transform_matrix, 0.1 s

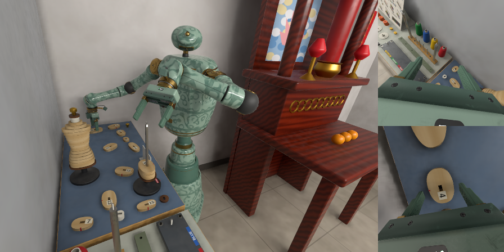R 415 -516 838, -1 0 -100, 7 100 0, 85. L 543 358 1236, 72 25 -65, 33 -94 0, 88. Base. Camera 870 835 1485, -67 -61 -42, -70 71 8
right matrix: -0.997 0.072 -0.009 0.415 0.072 0.997 -0.002 -0.516 0.009 -0.002 -1.000 0.838; gripper: 0.085
left matrix: 0.611 0.333 0.718 0.543 0.216 -0.943 0.254 0.358 0.762 0.000 -0.648 1.236; gripper: 0.088
base: 0.000 0.000 0.000

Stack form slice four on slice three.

right matrix: -0.997 0.072 -0.002 0.413 0.072 0.997 0.000 -0.516 0.002 0.000 -1.000 0.818
left matrix: 0.611 0.333 0.718 0.543 0.215 -0.943 0.254 0.359 0.762 0.000 -0.648 1.236
